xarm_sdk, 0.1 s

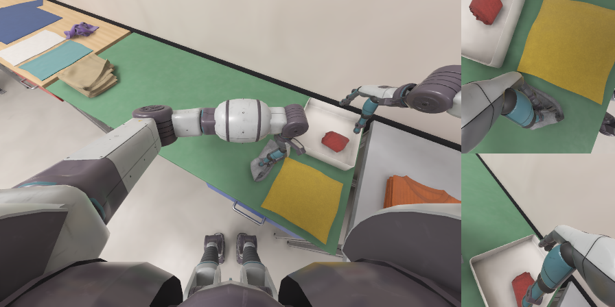R 535 -482 1025, 0 0 -100, 100 1 0, 119, tips 21 -14 152, 30 128 154, 6 130 155. L 393 -151 863, -28 63 -72, -28 67 69, 0, tips 21 -46 154, 31 -63 155, 6 -63 154. Base. Head 0 63. Camera 111 0 1514, 45 0 -89, 0 -100 0
right.set_servo_cartesian([535.0, -482.0, 1024.9, 179.9, 0.0, 90.3])
right.set_gripper_position(850)
right.move_thumb(21.4, -13.6, 151.9)
right.move_index(29.9, 128.5, 154.0)
right.move_middle(5.6, 129.9, 154.7)
left.set_servo_cartesian([392.6, -151.3, 863.0, 136.3, -0.5, -156.8])
left.set_gripper_position(0)
left.move_thumb(20.5, -46.3, 153.6)
left.move_index(30.7, -63.1, 155.1)
left.move_middle(5.7, -62.5, 153.9)
base.move(0.0, 0.0, 0.0)
head.move(0.0, 62.9)

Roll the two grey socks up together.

right.set_servo_cartesian([535.0, -482.2, 1024.8, 179.8, -0.1, 90.4])
right.move_thumb(21.4, -12.9, 152.3)
right.move_index(30.0, 128.7, 154.2)
right.move_middle(5.6, 129.4, 154.7)
left.set_servo_cartesian([400.7, -161.8, 858.9, 132.7, 0.1, -153.3])
left.move_thumb(26.0, -81.7, 137.5)
left.move_index(28.6, -38.8, 143.8)
left.move_middle(6.7, -52.7, 148.6)
base.move(-0.1, 0.0, 0.0)
